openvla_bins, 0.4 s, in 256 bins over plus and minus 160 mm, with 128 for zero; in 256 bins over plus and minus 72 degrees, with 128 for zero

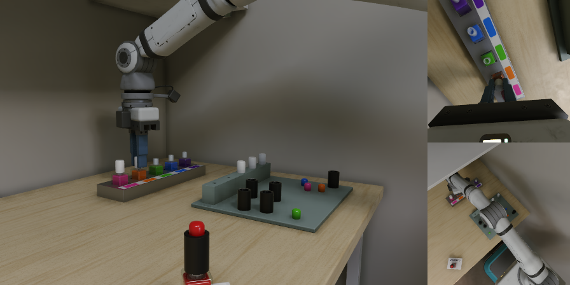R -167 42 817, 0 99 14, 61 11 -79, 18. Camera 225, 1 -99 -14

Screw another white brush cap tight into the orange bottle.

128 128 127 127 173 134 32
